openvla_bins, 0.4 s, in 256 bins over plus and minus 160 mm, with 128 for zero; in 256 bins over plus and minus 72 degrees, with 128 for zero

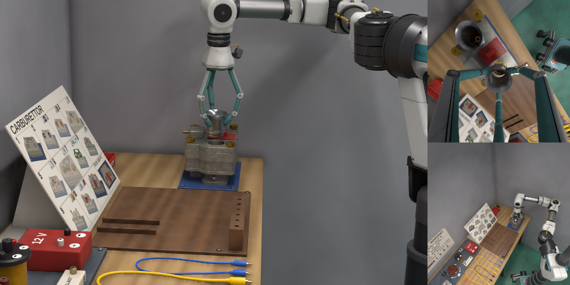R 8 -59 1896, -2 94 33, 32 32 -89, 38, tips 0 -24 198, 20 13 199, -25 15 199. Base. Camera 644, 2 -96 -28

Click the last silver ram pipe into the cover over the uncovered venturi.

130 132 128 128 128 128 34 128 128 128 128 128 128 128 128 128 128 128 128
